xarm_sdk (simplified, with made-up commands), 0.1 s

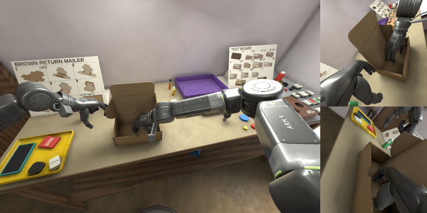R 485 -27 18, 15 -6 -99, 51 86 2, 50, tips 14 17 124, 23 82 125, 6 83 125, -10 40 65, -21 39 58. L 507 155 132, -3 -7 -100, -68 73 -3, 63, tips 15 -8 124, 23 -86 125, 6 -86 125, -10 -40 66, -22 -40 59. Base. Camera 113 -18 541, 70 -18 -69, -23 -97 2
right.set_servo_cartesian([485.1, -27.0, 17.7, 178.6, 9.0, 149.0])
right.set_gripper_position(445)
right.move_thumb(13.6, 17.5, 123.6)
right.move_index(22.8, 82.1, 125.1)
right.move_middle(6.2, 83.4, 125.1)
right.move_ring(-9.8, 40.0, 64.6)
right.move_little(-21.4, 39.2, 58.3)
left.set_servo_cartesian([507.0, 154.9, 131.6, -178.2, -4.0, -137.1])
left.set_gripper_position(557)
left.move_thumb(14.7, -8.0, 124.2)
left.move_index(22.9, -86.0, 125.3)
left.move_middle(6.4, -85.9, 125.2)
left.move_ring(-9.9, -40.2, 66.0)
left.move_little(-21.5, -39.6, 59.2)
base.move(0.0, 0.0, 0.0)

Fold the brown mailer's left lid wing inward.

right.set_servo_cartesian([483.1, -33.0, 2.4, 180.1, 9.0, 148.8])
right.set_gripper_position(509)
right.move_thumb(14.7, 10.3, 124.4)
right.move_index(23.2, 83.1, 125.6)
right.move_middle(6.1, 82.7, 124.9)
right.move_ring(-9.9, 40.0, 64.7)
right.move_little(-21.1, 39.2, 58.4)
left.set_servo_cartesian([500.9, 128.7, 136.8, -172.9, -1.0, -135.4])
left.move_thumb(14.8, -7.8, 124.2)
left.move_index(24.2, -84.7, 125.3)
left.move_middle(6.4, -86.1, 125.2)
left.move_ring(-9.9, -40.4, 65.3)
left.move_little(-20.9, -39.6, 58.9)
base.move(-0.1, 0.0, 0.0)
